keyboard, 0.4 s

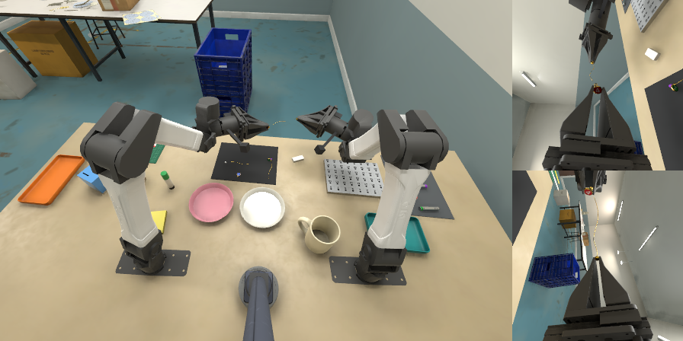R 152 472 582, -82 -12 56, 2 -98 -18, 6. L 30 471 539, 89 14 43, -13 99 -6, 14. Camera 638, 0 80 61, 100 0 0

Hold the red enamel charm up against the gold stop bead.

R> a5 s2 q1 x3 L> r3 k3 l1 x1
